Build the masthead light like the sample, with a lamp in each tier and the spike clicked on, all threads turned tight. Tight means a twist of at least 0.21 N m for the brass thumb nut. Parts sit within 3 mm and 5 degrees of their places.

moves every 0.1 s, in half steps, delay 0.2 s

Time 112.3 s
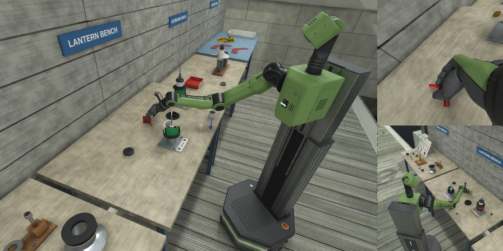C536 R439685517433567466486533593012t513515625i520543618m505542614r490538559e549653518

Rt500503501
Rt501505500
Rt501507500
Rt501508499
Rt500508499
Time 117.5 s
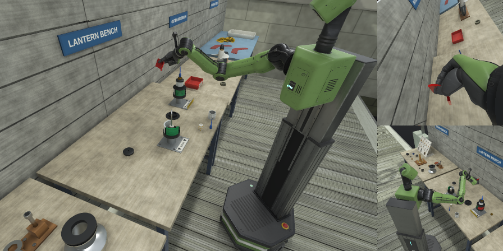C536 R462607549414550514537541583002t514527626i520543618m506544615r490538559e549615542

R501498499 B500500505
B500500514
B500500526
R498500496 B500500537
R500498494500500500500 B500500546
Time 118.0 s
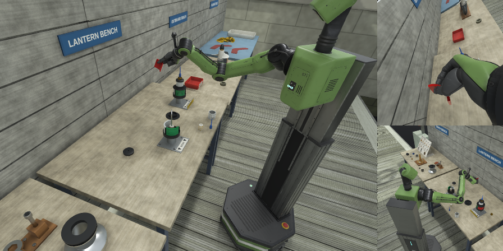C536 R461607546414550512536541584002t514527626i520543618m506544615r490538559e548615540

B500500554
B500500562
R500500497 B500500569
B500500574
B500500577
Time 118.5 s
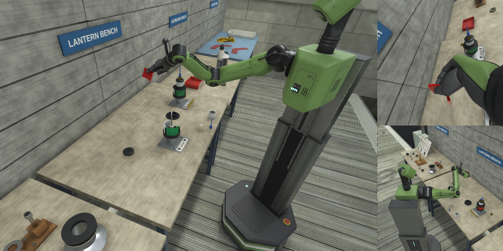C536 R450607511413550496520541589002t514527626i520543618m506544615r490538559e536615521

B500500578
B500500579
B500500578
B500500576
B500500571
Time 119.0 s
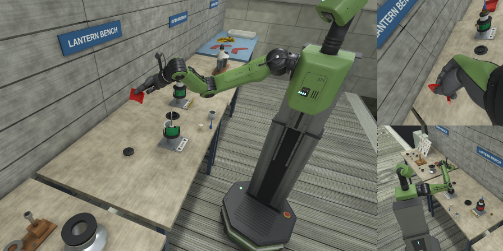C536 R446607447419550469491541591002t514527626i520543618m506544615r490538559e526615488

B500500565
B500500558
B500500549
B500500540
R499498501 B500500530
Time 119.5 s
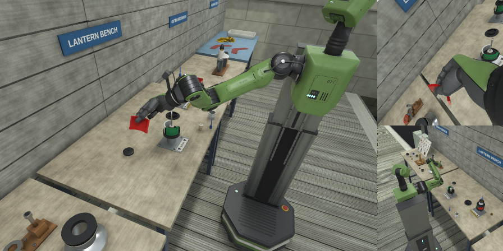C536 R457607398429550450468541586002t514527626i520543618m506544615r490538559e524615456

B500500520
B500500509
R500500503 B504500502
B511500499
B520500499
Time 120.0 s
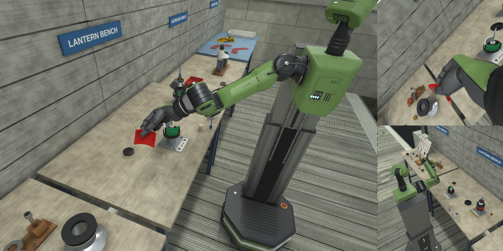C536 R463607383433550445462541583002t514527626i520543618m506544615r490538559e526615444

B529500500
R500502492500500500500 B538500500
B546500500
B552500500
B557500500
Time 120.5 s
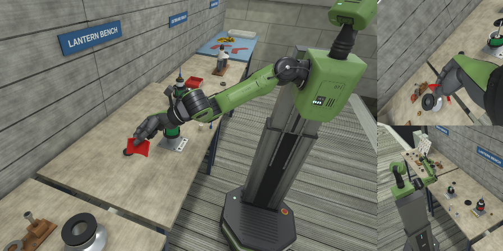C536 R459606369433549445462541583002t514527626i520543618m506544615r490538559e522615432

B562500500
B566500500
B568500500
B570500500
B569500500
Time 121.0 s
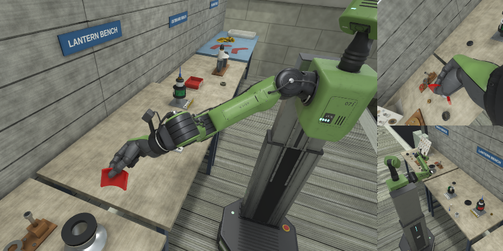C536 R450607337433549445462541583002t514527626i520543618m506544615r490538559e514615402

B568500500
B564500499
B561500499
B556500500
B550500500
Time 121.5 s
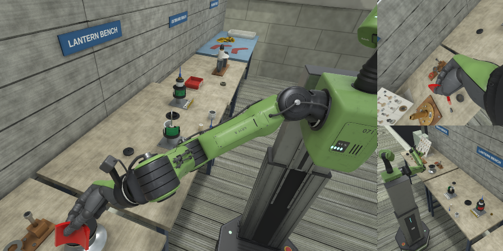C536 R440607302433550445462541583002t514527626i520543618m506544615r490538559e503615366

B542500500
B534500500
B527500500
B518500500
B508500500
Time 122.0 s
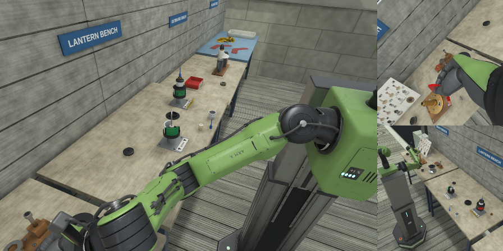C536 R433607279433550445462541583002t514527626i520543618m506544615r490538559e496615342

B502500497
B500500491
B499500481
B499500472
R497500500 B500500464
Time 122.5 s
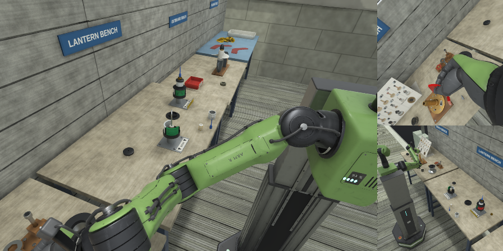C536 R431606279432549446463541584002t514527626i520543618m506544615r490538559e495615338

B501500457
R500498503 B500500450
B500500443
B500500437
R500500503500500500500 B500500431
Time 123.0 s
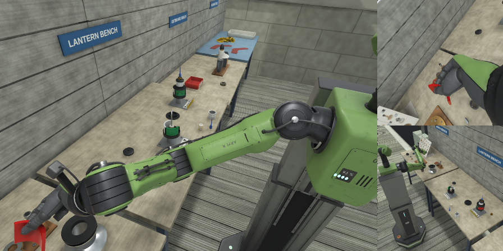C536 R420607309424550458477541588002t514527626i520543618m506544615r490538559e493615356

B500500427
B500500424
B500500421
B500500419
B500500418
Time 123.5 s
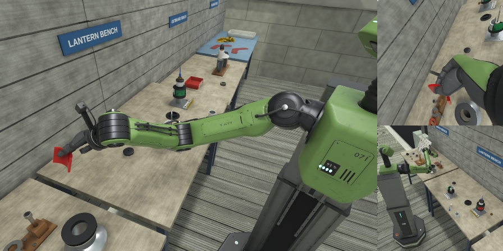C536 R414607363416550480502540591002t514527626i520543618m506544615r490538559e496615387

B500500418
B500500418
B500500420
B500500423
B500500427
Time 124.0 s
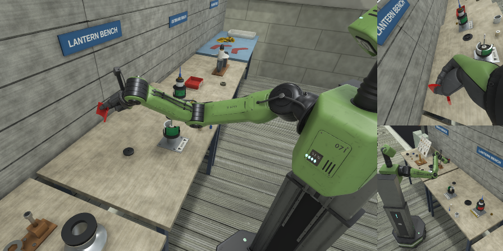C536 R423607419413550504527540587002t514527626i520543618m506544615r490538559e510615422

B500500432
B500500437
B500500443
B500500450
B500500458
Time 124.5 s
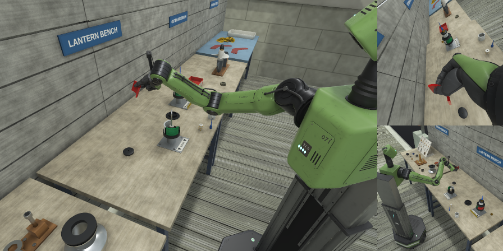C536 R448607471418550529551541576002t514527626i520543618m506544615r490538559e531615448

R500500497 B500500465
B500500473
B500500482
R498498496 B500500491
hold
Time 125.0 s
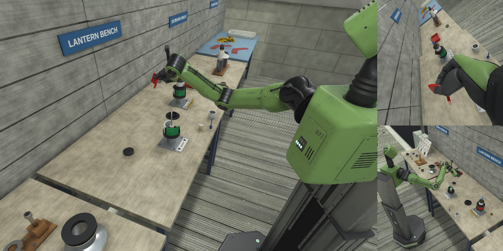C536 R465607493423550540561541568002t514527626i520543618m506544615r490538559e545615459

hold
R500500500
hold
hold
hold
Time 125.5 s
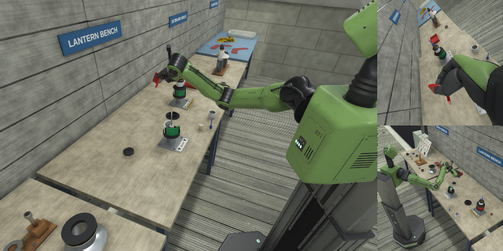C536 R466607494423550540561541568002t514527626i520543618m506544615r490538559e546615460

hold
R510518507504500496500
R520540516507502490500
R532562522511502485500
R542578523514500483500
R547584514513498480500
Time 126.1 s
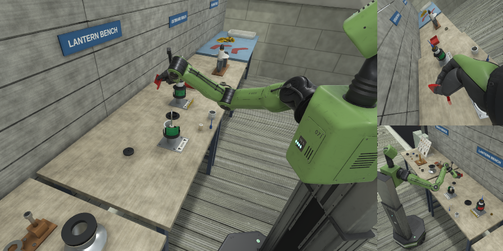C536 R468611496425551542563537568002t514527626i520543618m506544615r490538559e549616462

R548584504512496478500
R548584490509492478500
R546582477505490480500
R547578464502488480500
R545574455498486482500
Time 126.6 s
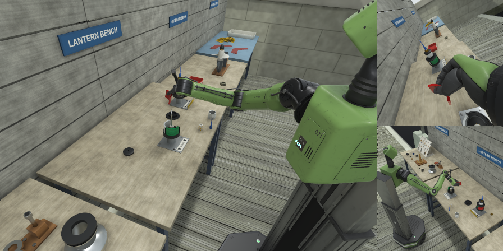C536 R481633498434559546566517574002t514527626i520543618m506544615r490538559e565621467

R542570446494486483500
R533564444491488486500
R510550454488490492500
R488536466488492495500
R484520482491494497500
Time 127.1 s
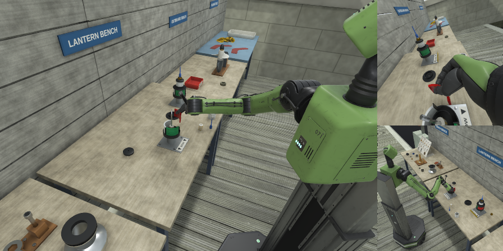C536 R493654486439570537558508581002t514527626i520543618m506544615r490538559e577628465

hold
hold
hold
hold
hold
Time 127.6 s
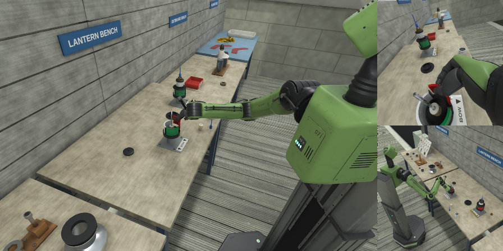C536 R491659482439573530555512583002t514527626i520543618m506544615r490538559e576631462

hold
R500498500500500500500
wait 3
R499500499
R497502497499500499500
R494504495496502499500
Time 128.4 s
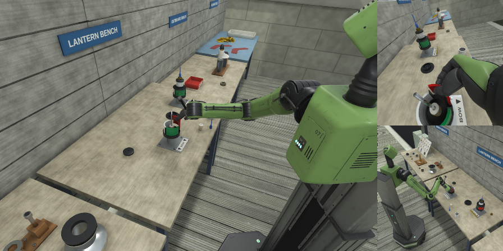C536 R491659482439573530555512583002t514527626i520543618m506544615r490538559e576631462

R494504492496502499500
R496506493
R499508499
R500510500499500499500
R500512500
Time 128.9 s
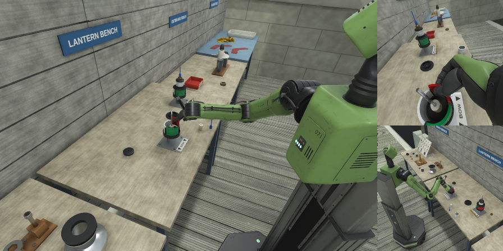C536 R489660480440574529556513582002t514527626i520543618m506544615r490538559e575633460

R500512500499498501500
R500510500
R500508500
R500510500
R500510500499500499500
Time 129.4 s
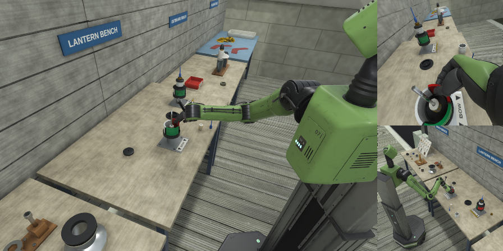C536 R489663481439575528555514582002t514527626i520543618m506544615r490538559e576634460

R500508500
R500506500
hold
hold
hold
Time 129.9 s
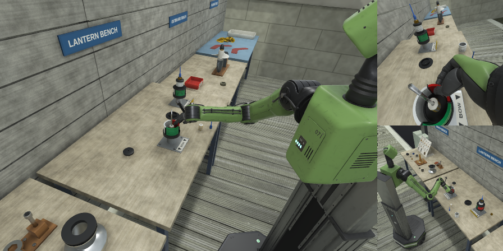C536 R489665481440575527555515582002t514527626i520543618m506544615r490538559e576634459

Rt501498500i500500499m500499500
Rt502499500i500501500m500499500
Rt502498499m499500500
Rt502499499m500500499
Rt501499499
Rt499495500
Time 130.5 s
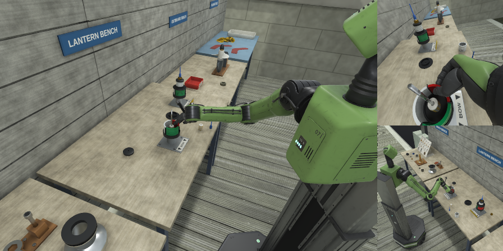C536 R489665481440575527555515582004t515525626i520543617m506544615r490538559e576634459

Rt498494500i500499500
Rt497494500
Rt498496500
Rt499499500
hold
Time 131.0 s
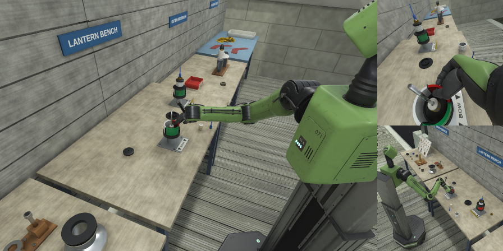C536 R489665481440575527555515582009t514519625i520543618m506544614r490538559e576634459

hold
R500492500
R501484499501500501500
R504476501504502501500t500501500
R510470507507502498500t500502500
R516468518511502497500i500501500
